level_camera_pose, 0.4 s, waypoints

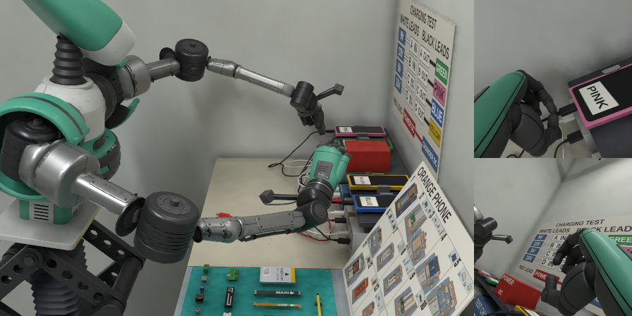R 208 504 1267, 38 30 88, 15 -95 26, 7, tips 17 31 106, 18 63 107, 6 43 74, -10 40 66, -21 39 60. L 256 595 1731, 34 92 17, -3 19 -98, 0, tips 16 -37 107, 19 -51 109, 7 -45 63, -10 -43 56, -22 -42 51. Base. Camera 714, -1 36 93, 100 2 0
R552626567538530588515405526007t500500500i500500500m500500500r500500500l500500500 L564649683534592517497519402000t500500500i500500500m500500500r500500500l500500500 B500500500

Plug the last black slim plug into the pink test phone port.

R552626567538530588516405526006i501500500 L564649683534592519497521402004t500507500i499491499m500501504r500501502
